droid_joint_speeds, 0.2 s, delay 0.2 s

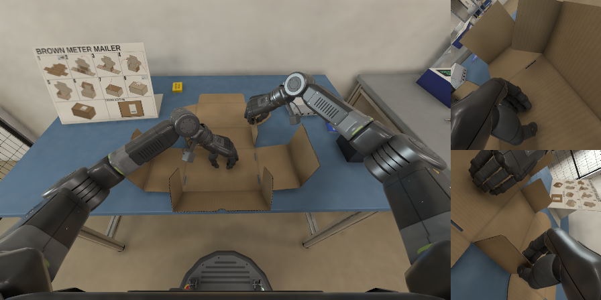R joints 69 30 -64 70 91 -62 -69, 602 -114 930, 35 1 -94, -2 100 0, 0, tips 15 38 124, 21 52 124, 4 51 126, -13 49 123, -28 49 109. L joints 52 25 -58 95 76 -73 -34, 427 9 877, 0 0 -100, -1 100 0, 26, tips 15 -26 124, 21 -66 125, 4 -68 125, -12 -69 122, -27 -71 109. Torso joints 315. Base. Head 0 50. Camera 79 0 1400, 62 0 -78, 0 -100 0

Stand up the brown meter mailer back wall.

[0.01, 0.35, -0.09, 0.71, -0.17, 0.21, 0.35, 1.00, 0.000, 0.000, 0.000, 0.000, 0.000, 0.000, 0.000, 0.000, 0.000, 0.000, -0.001, -0.005, 0.000, 0.000, 0.000, 0.00, 0.00, 0.00, 0.00, 0.00, 0.00, 0.00, 0.72, 0.000, 0.000, 0.000, 0.000, 0.000, 0.000, 0.000, 0.000, 0.000, 0.000, 0.000, 0.000, 0.000, 0.000, 0.000, 0.001, 0.000, 0.000, 0.00, 0.00, 0.00]
